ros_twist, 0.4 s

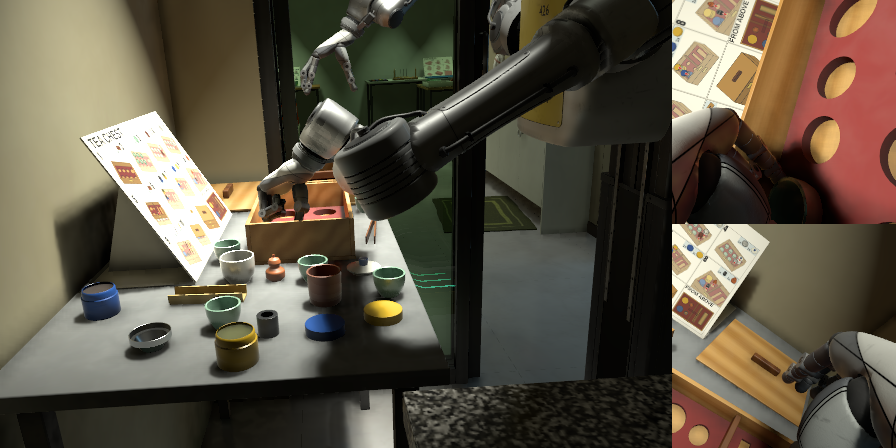R 487 -492 284, 0 0 -100, 100 0 0, 104, tips 9 -10 133, 25 112 135, 7 113 135, -11 113 131. L 600 -27 43, 13 32 -94, -83 55 7, 32, tips 13 -17 134, 16 -81 136, 7 -48 68, -11 -47 60. Base. Camera 489 986 372, 0 -95 -30, -100 1 -5

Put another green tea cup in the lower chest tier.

right_twist: {linear: {x: 0.000, y: 0.000, z: 0.000}, angular: {x: 0.00, y: 0.00, z: 0.00}}
right_gripper: {position: 0.104}
right_thumb: {thumb_x: 0.000, thumb_y: 0.000, thumb_z: 0.000}
right_index: {index_x: 0.000, index_y: 0.000, index_z: 0.000}
right_middle: {middle_x: 0.000, middle_y: 0.000, middle_z: 0.000}
right_ring: {ring_x: 0.000, ring_y: 0.000, ring_z: 0.000}
left_twist: {linear: {x: -0.002, y: 0.004, z: 0.114}, angular: {x: 0.00, y: 0.01, z: -0.03}}
left_gripper: {position: 0.037}
left_thumb: {thumb_x: -0.001, thumb_y: 0.007, thumb_z: 0.000}
left_index: {index_x: 0.000, index_y: -0.010, index_z: 0.000}
left_middle: {middle_x: 0.001, middle_y: 0.000, middle_z: 0.008}
left_ring: {ring_x: 0.000, ring_y: 0.001, ring_z: 0.006}
cmd_vel: {linear: {x: 0.000, y: 0.000}, angular: {z: 0.000}}
